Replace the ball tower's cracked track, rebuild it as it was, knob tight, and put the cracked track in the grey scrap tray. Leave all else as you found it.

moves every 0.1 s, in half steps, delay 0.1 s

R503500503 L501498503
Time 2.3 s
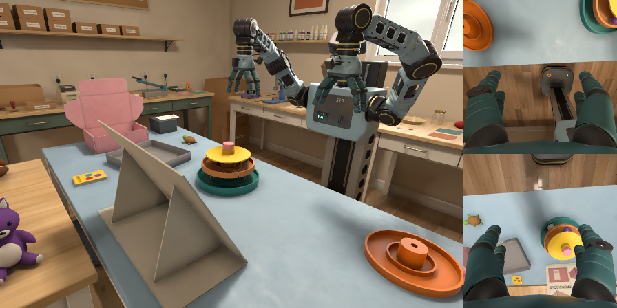C522 R510537508500600500563500422112t519434631i519566631m481566631r481434631e549511567 L578535442500600500437500578112t519566631i519434631m481434631r481566631e645504469

B503499501
B510496503
B521493505
B531489507
B540486509
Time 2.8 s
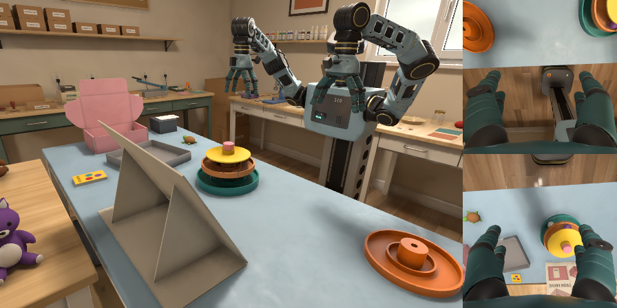C522 R506536505500600500564500423112t519434631i519566631m481566631r481434631e545512565 L574535439500600500436500577112t519566631i519434631m481434631r481566631e642505467

R495502502 B546484511
B550483513
B552482513
B552482513
B549483512
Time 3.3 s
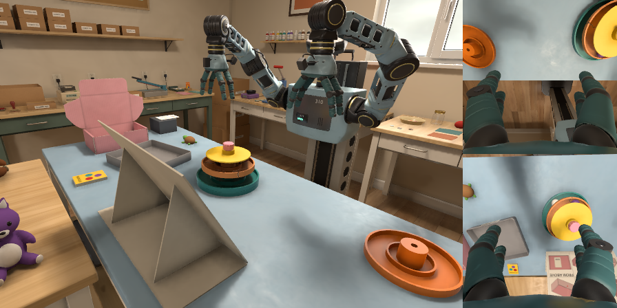C522 R483537490500600500567500426112t519434631i519566631m481566631r481434631e521512552 L554535427500600500433500574112t519566631i519434631m481434631r481566631e622505459

B544485511
B537487509
L507498505 B529490507
B519494505
hold
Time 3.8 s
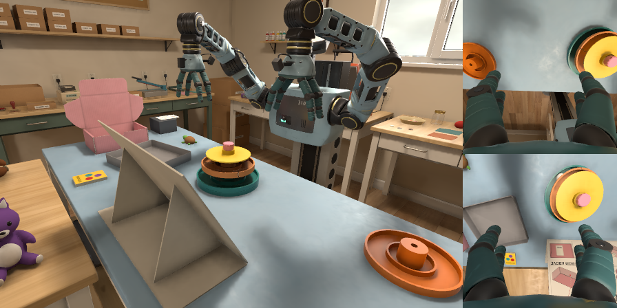C522 R465537477500600500569500428112t519434631i519566631m481566631r481434631e499511540 L538535417500600500430500572112t519566631i519434631m481434631r481566631e604504450

hold
hold
hold
hold
hold
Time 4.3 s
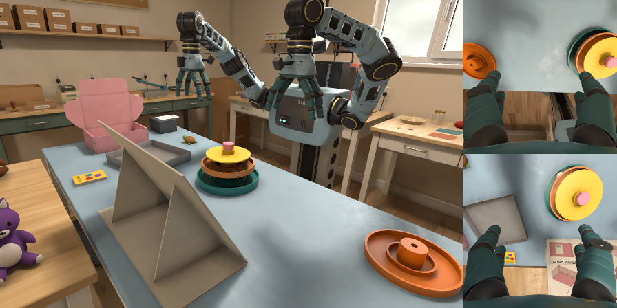C522 R466537477500600500569500428112t519434631i519566631m481566631r481434631e499511539 L539535417500600500430500572112t519566631i519434631m481434631r481566631e604504450

hold
hold
R495512526 L496502511500512500500t500494500i500506500m500506500r500494500
R482528549e457474576 L487510519500526500500t500488500i500512500m500512500r500488500
R468546580e431474615 L476516530500538500500t500488500i500512500m500512500r500488500
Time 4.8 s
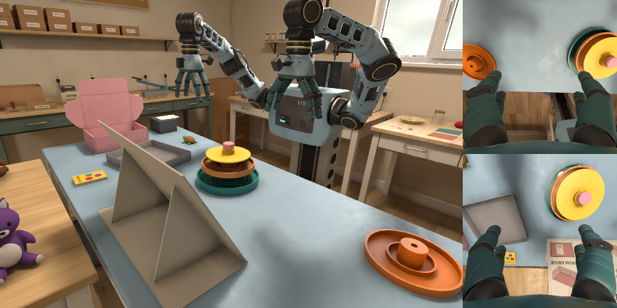C522 R465538478500600500569500428112t519434631i519566631m481566631r481434631e498511540 L539535417500600500432500574109t519562631i519437631m481437631r481563631e604504450

R461554603e422486635 L469520537500544500500t500489500i500511500m500511500r500489500
R459560615e426498641 L464522546500550500500t500489500i500511500m500511500r500489500
R457566621e432516637 L460526551500554500500t500489500i500511500m500511500r500489500
R456568622e441528630 L456530554500558500500t500489500i500511500m500511500r500489500
R456570622e446544623 L454532555500562500500t500489500i500511500m500511500r500489500
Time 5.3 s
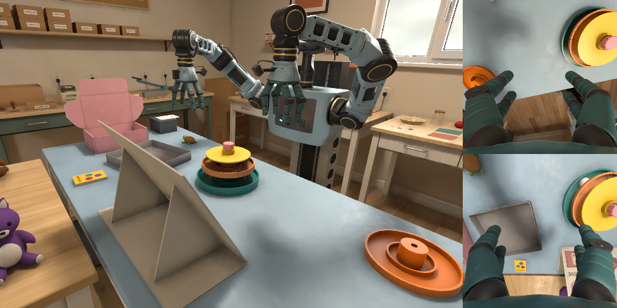C522 R457549497500600500569500428112t519434631i519566631m481566631r481434631e485507565 L532540424500600500459500591073t519544631i519454631m481454631r481546631e602505449

R455572620e452554617 L453534557499564502500t500489500i500511500m500511500r500489500
R457576614e462558607 L453532557501566503500t500488500i500511500m500511500r500489500
R464574596e470560587 L453534557502568501500t500489500i500512500m500512500r500488500
R475566572e475556566 L454532555502570501500t500494500i500510500m500510500r500490500
R486546542 L454534555502570501500t500497500i500506500m500506500r500494500
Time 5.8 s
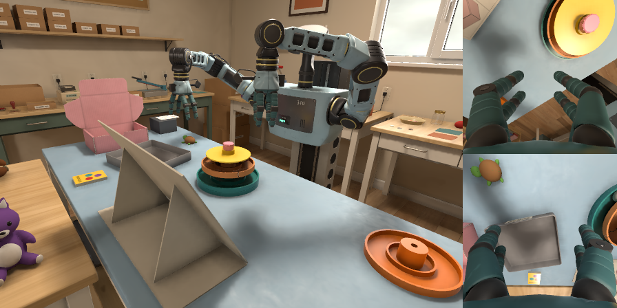C522 R448564519500600499569499428112t519434631i519566631m481566631r481434631e476517589 L522546435500600500501500600040t519527631i519470632m481470632r481530632e596507450

R494526521 L454532553501570503500t500496499i500505499m500505499r500495499
L456534554501570503500t500499500i500502500m500502500r500498500
L456532554501572503500i500501500m500501500r500499500
L456532556500570500500t500501500
L456532556500570500500
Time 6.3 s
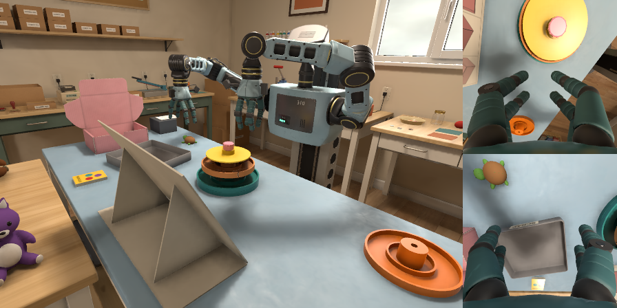C522 R446568523500600500569500428112t519434631i519566631m481566631r481434631e474522594 L513553445500600500547500588033t519524631i519475631m481475631r481525631e589510450

L456534556500568500500e453518517
L456534556502566501500e454518519
L456536554502562501500
L457538552501560503500
L461538547501556503500
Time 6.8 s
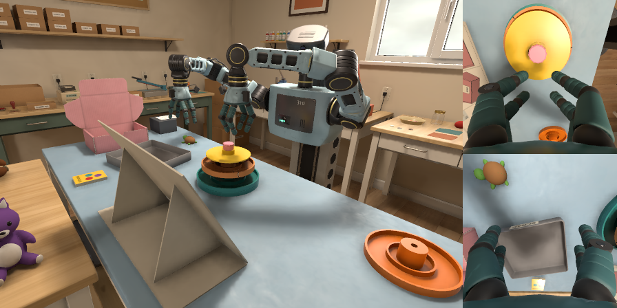C522 R446568523500600500569500428112t519434631i519566631m481566631r481434631e474522594 L503560456501600500581499559033t519525631i519475631m481475631r481525631e580513453

L468540541501552503500
L476536530502548501500
L486532520500544500500
L495522509500530500500
hold
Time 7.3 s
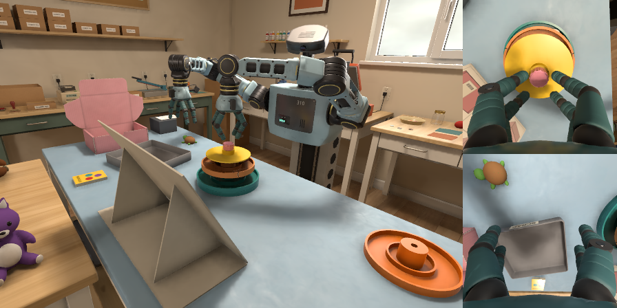C522 R446568523500600500569500428112t519434631i519566631m481566631r481434631e474522594 L497567462501600500596499529033t519525631i519475631m481475631r481525631e574517455

hold
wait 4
R504496500 L504498500
L506498500
hold
hold
